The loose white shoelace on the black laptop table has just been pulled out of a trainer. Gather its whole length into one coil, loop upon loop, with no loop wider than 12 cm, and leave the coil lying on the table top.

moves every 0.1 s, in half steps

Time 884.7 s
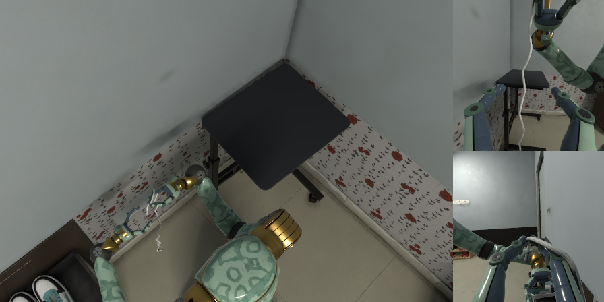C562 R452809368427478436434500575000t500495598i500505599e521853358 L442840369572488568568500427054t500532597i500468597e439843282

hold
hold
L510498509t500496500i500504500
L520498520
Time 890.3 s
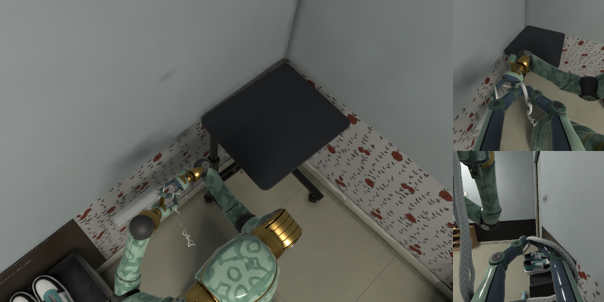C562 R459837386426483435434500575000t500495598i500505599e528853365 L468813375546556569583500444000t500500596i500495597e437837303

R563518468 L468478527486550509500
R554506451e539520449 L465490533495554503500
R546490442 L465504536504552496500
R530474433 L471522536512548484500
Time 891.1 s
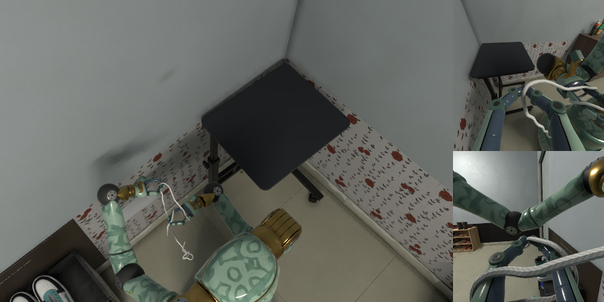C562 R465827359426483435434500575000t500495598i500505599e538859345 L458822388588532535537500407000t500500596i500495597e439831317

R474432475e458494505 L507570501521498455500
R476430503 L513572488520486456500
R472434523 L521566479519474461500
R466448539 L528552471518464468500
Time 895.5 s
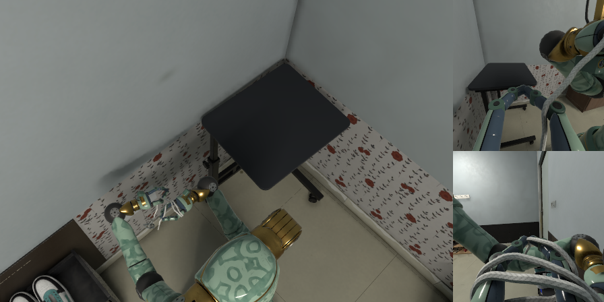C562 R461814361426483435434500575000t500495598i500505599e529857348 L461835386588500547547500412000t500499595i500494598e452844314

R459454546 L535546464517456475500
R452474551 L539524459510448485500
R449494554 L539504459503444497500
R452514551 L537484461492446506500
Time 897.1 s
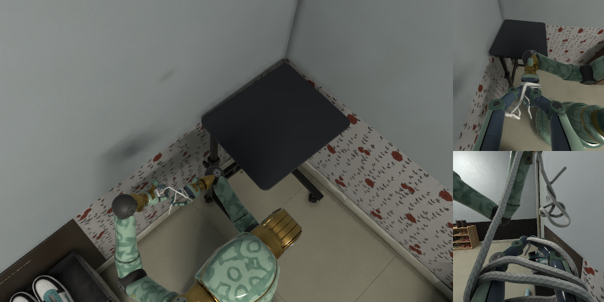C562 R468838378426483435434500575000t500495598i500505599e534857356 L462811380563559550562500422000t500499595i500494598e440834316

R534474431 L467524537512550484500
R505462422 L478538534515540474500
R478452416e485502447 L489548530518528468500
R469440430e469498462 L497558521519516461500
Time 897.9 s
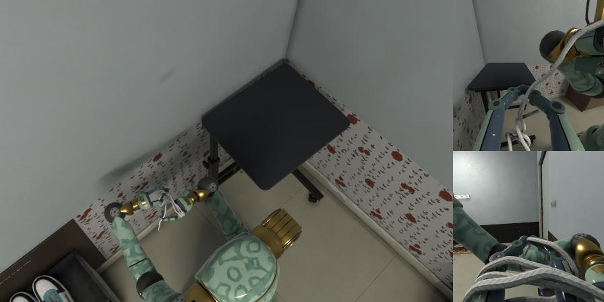C562 R461814360426483435434500575000t500495598i500505599e529857347 L461835386588500547547500412000t500498595i500494598e452844314

R462454543 L532546467517458472500t500489493
R464470540 L528526469510462485500
R472486531 L523510475505470494500
R484496518 L513502485503484497500
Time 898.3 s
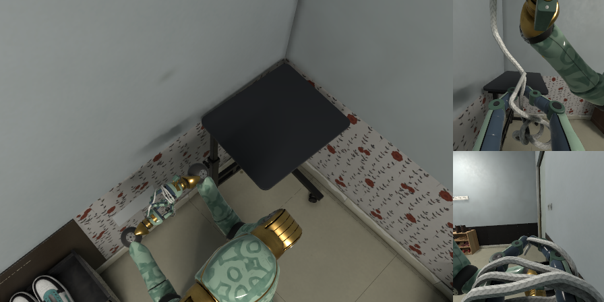C562 R454809369426483435434500575000t500495598i500505599e520853357 L466840381573488567568500426000t500498595i500494598e468856300

R496498504
hold
hold
hold
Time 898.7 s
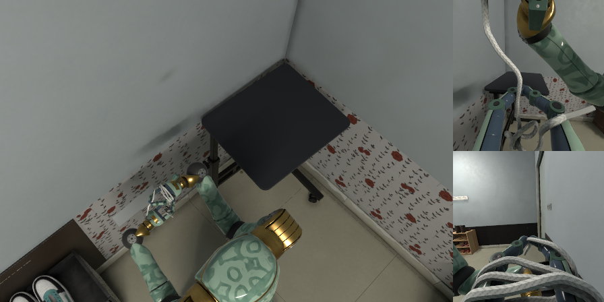C562 R453809369426483435434500575000t500495598i500505599e520853358 L466840381573488568568500427000t500498595i500494598e469856299

hold
hold
hold
hold
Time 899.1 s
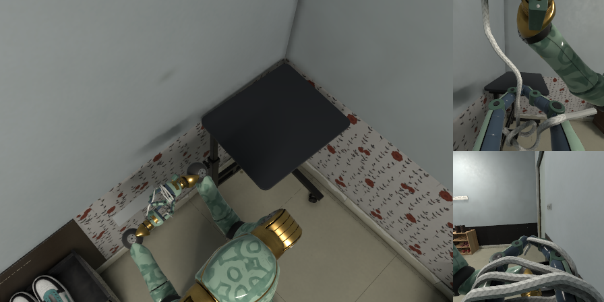C562 R453809369426483435434500575000t500495598i500505599e520853358 L466840381573488568568500427000t500498595i500494598e469856299

hold
hold
hold
hold
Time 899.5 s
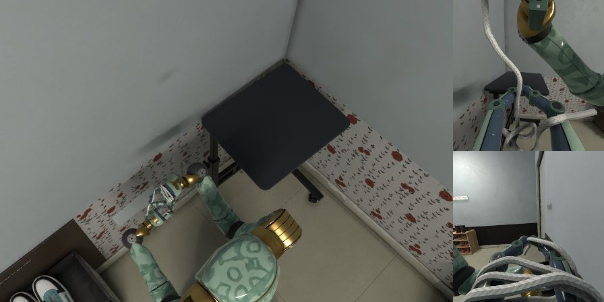C562 R453809369426483435434500575000t500495598i500505599e520853358 L466840381573488567568500427000t500498595i500494598e469856299

hold
hold
hold
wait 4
L497500503t500495496i500518489
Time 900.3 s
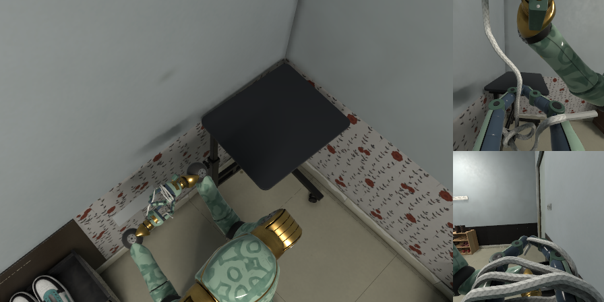C562 R453809369426483435434500575000t500495598i500505599e520853358 L466840381573488567568500427000t500498595i500494598e469856299

L493500507t500513503i500499498
L489500509t500531503i500477500
L488500508t500534502i500470500
L488502508t500527499i500473500
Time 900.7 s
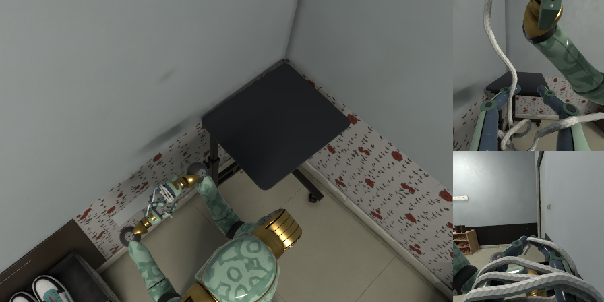C562 R453809369426483435434500575000t500495598i500505599e520853358 L463841383573488567568500427032t500523598i500480598e467855302

L489504506
Lt500505499
L499498499
hold
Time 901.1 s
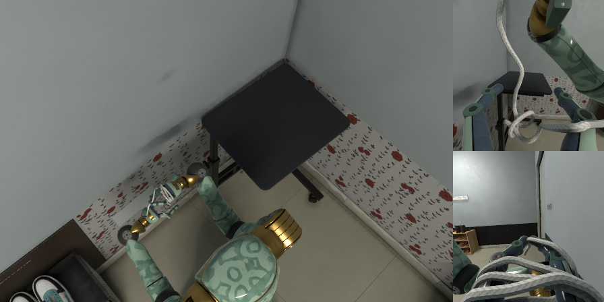C562 R453809369426483435434500575000t500495598i500505599e520853358 L462841384573488567568500427060t500536596i500465597e466855303

hold
hold
L492502491499498501500
L480506480497498503500
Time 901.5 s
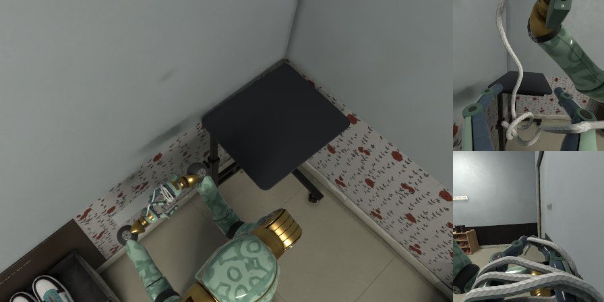C562 R453809369426483435434500575000t500495598i500505599e520853358 L461842383572488568568500427061t500536597i500465597e465855302

L471508469497500503500
L467508465497502503500
L464510465496500504500
L462510464496500504500
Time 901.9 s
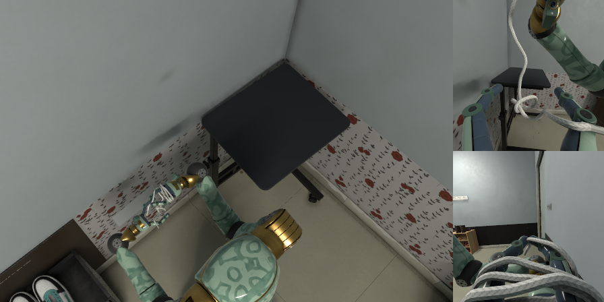C562 R453809369426483435434500575000t500495598i500505599e520853358 L453844376573492568568500427061t500536597i500465597e461854298

L464510463497500503500
L464510465496500504500
L470508471
L476506476497500503500
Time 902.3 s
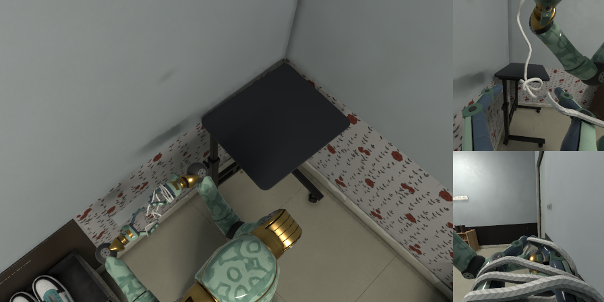C562 R453809369426483435434500575000t500495598i500505599e520853358 L445846369573496568568500427061t500536597i500465597e457853293

L488504487
hold
hold
hold
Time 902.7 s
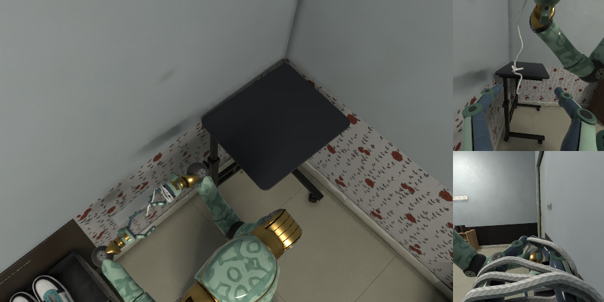C562 R453809369426483435434500575000t500495598i500505599e520853358 L444847368573497568568500427061t500536597i500465597e456853292

E500503
E500522
E500547
E500565
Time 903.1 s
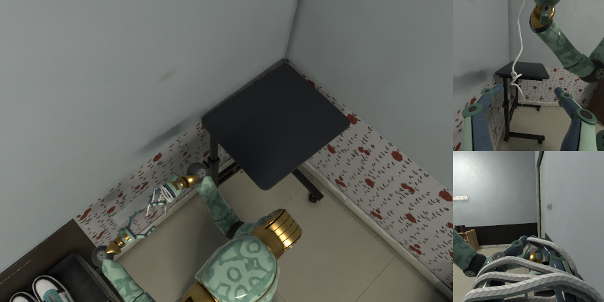C562 R453809369426483435434500575000t500495598i500505599e520853358 L444847368573497568568500427061t500536597i500465597e456853292

E500562
E500541
hold
hold
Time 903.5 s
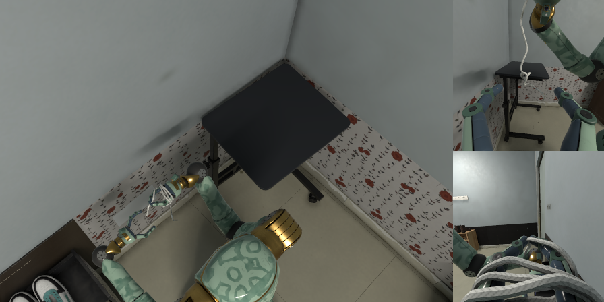C562 R453809369426483435434500575000t500495598i500505599e520853358 L444847368573497568568500427061t500536597i500465597e456853292

hold
hold
hold
hold
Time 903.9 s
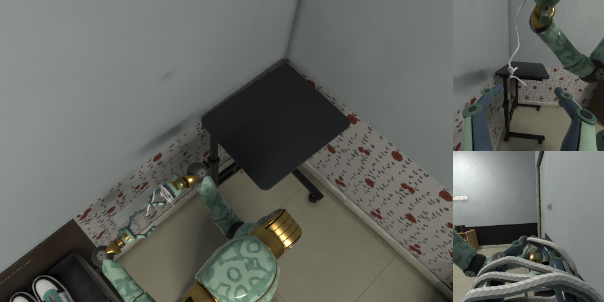C562 R453809369426483435434500575000t500495598i500505599e520853358 L444847368573497568568500427061t500536597i500465597e456853292

hold
hold
hold
hold
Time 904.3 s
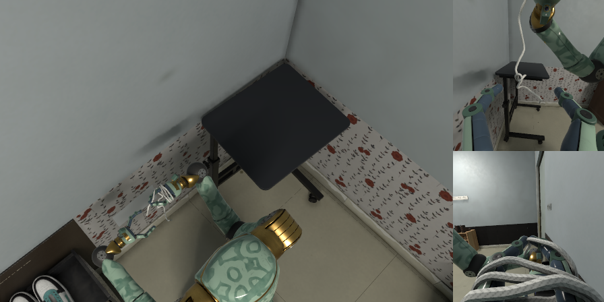C562 R453809369426483435434500575000t500495598i500505599e520853358 L444847368573497568568500427061t500536597i500465597e456853292

hold
hold
hold
hold
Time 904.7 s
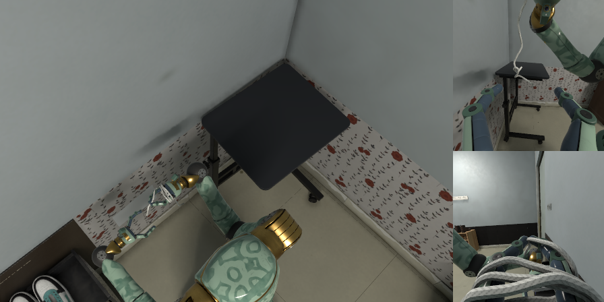C562 R453809369426483435434500575000t500495598i500505599e520853358 L444847368573497568568500427061t500536597i500465597e456853292

hold
hold
hold
hold
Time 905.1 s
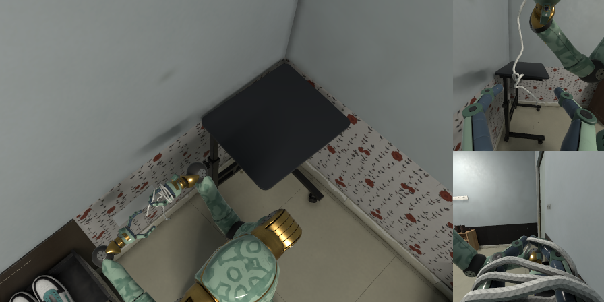C562 R453809369426483435434500575000t500495598i500505599e520853358 L444847368573497568568500427061t500536597i500465597e456853292

hold
hold
hold
hold
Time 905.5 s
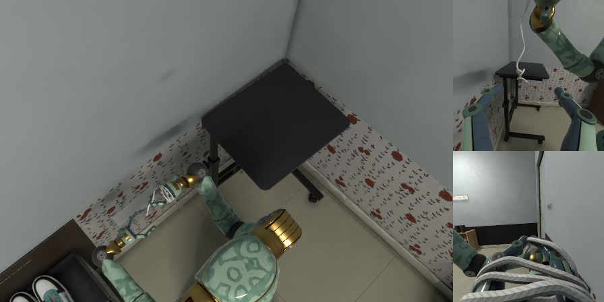C562 R453809369426483435434500575000t500495598i500505599e520853358 L444847368573497568568500427061t500536597i500465597e456853292

hold
hold
hold
hold
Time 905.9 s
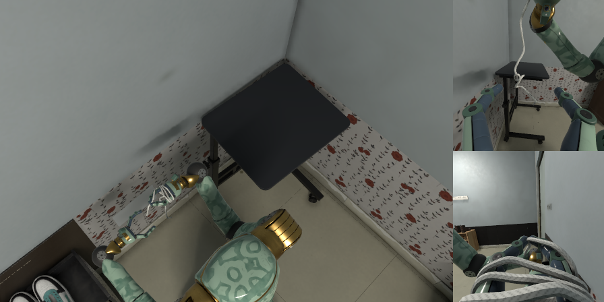C562 R453809369426483435434500575000t500495598i500505599e520853358 L444847368573497568568500427061t500536597i500465597e456853292

hold
hold
hold
hold
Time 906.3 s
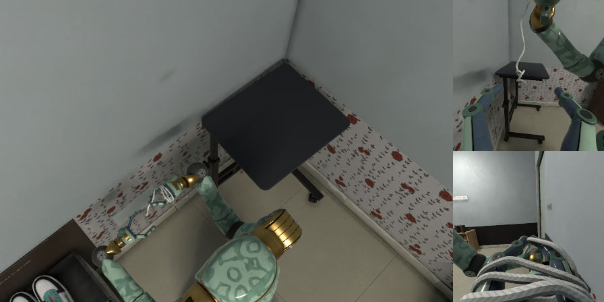C562 R453809369426483435434500575000t500495598i500505599e520853358 L444847368573497568568500427061t500536597i500465597e456853292

hold
hold
hold
hold
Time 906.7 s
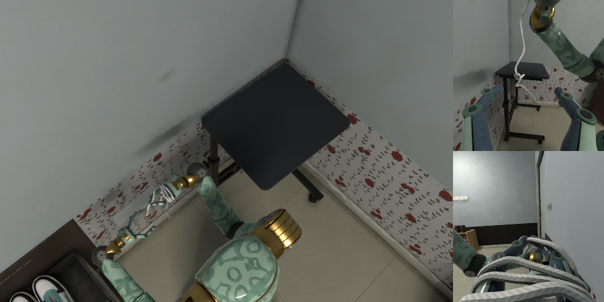C562 R453809369426483435434500575000t500495598i500505599e520853358 L444847368573497568568500427061t500536597i500465597e456853292

hold
hold
hold
hold
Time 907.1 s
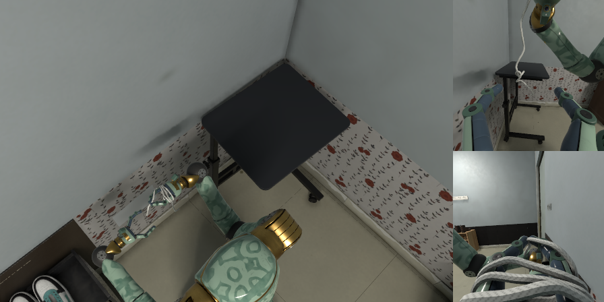C562 R453809369426483435434500575000t500495598i500505599e520853358 L444847368573497568568500427061t500536597i500465597e456853292

hold
hold
hold
hold
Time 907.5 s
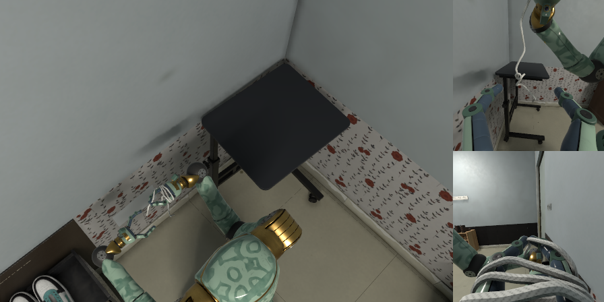C562 R453809369426483435434500575000t500495598i500505599e520853358 L444847368573497568568500427061t500536597i500465597e456853292

hold
hold
hold
hold
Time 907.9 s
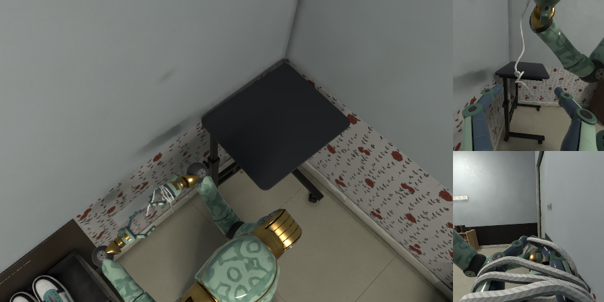C562 R453809369426483435434500575000t500495598i500505599e520853358 L444847368573497568568500427061t500536597i500465597e456853292

hold
hold
hold
hold
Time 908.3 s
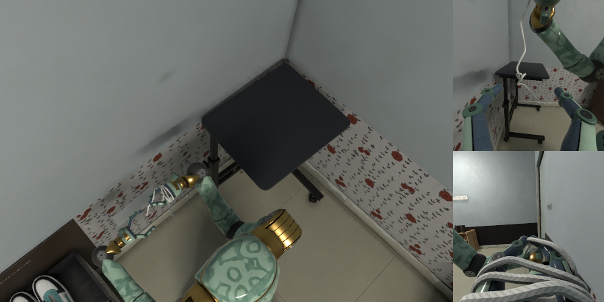C562 R453809369426483435434500575000t500495598i500505599e520853358 L444847368573497568568500427061t500536597i500465597e456853292

hold
hold
hold
hold
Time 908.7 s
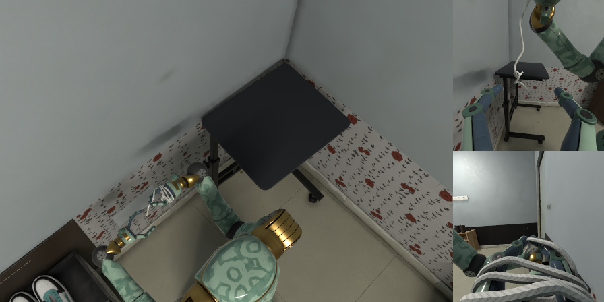C562 R453809369426483435434500575000t500495598i500505599e520853358 L444847368573497568568500427061t500536597i500465597e456853292

hold
hold
hold
hold
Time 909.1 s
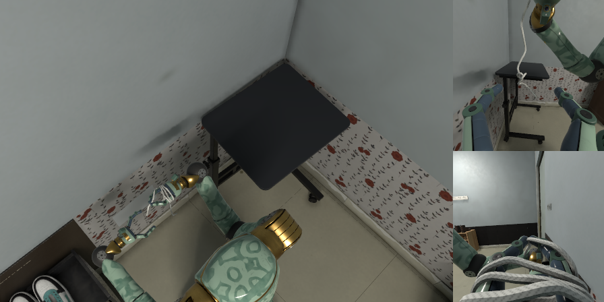C562 R453809369426483435434500575000t500495598i500505599e520853358 L444847368573497568568500427061t500536597i500465597e456853292

hold
hold
hold
hold
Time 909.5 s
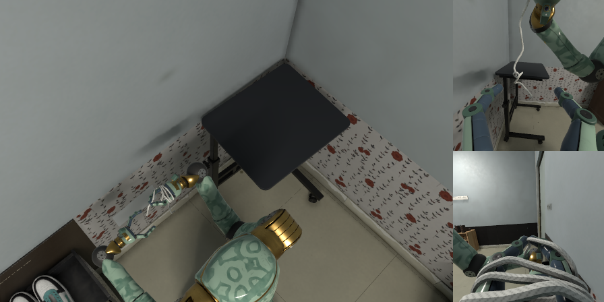C562 R453809369426483435434500575000t500495598i500505599e520853358 L444847368573497568568500427061t500536597i500465597e456853292

hold
hold
hold
L506504502523500523500t500497500i500502500
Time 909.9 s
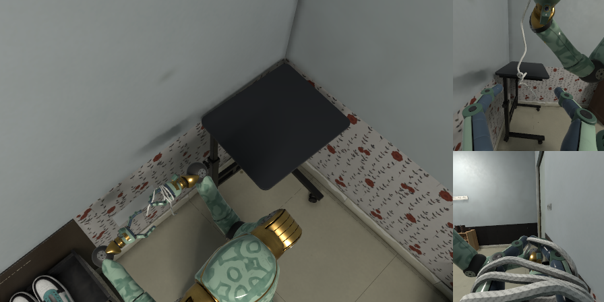C562 R453809369426483435434500575000t500495598i500505599e520853358 L444847368573497568568500427061t500536597i500465597e456853292

L512510508548500545500t500487500i500511500
L515514508557498553500i500511500
L515516508556498555500i500511500
L513514509556498555500i500511500
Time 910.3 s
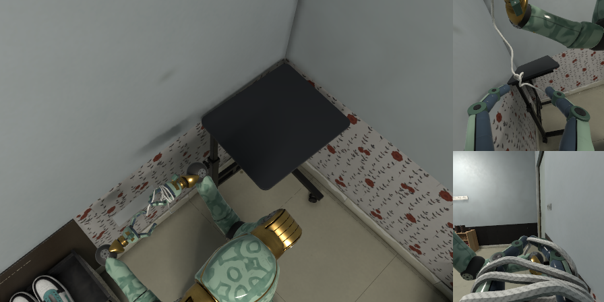C562 R453809369426483435434500575000t500495598i500505599e520853358 L446850369573497568560551438039t500524597i500475597e458854294

L515514510557500556500t500498500i500505500
L515514510557500556500t500495500i500505500
L513514509556498555500t500495500i500503500
L513514509557498553500t500496499i500507498
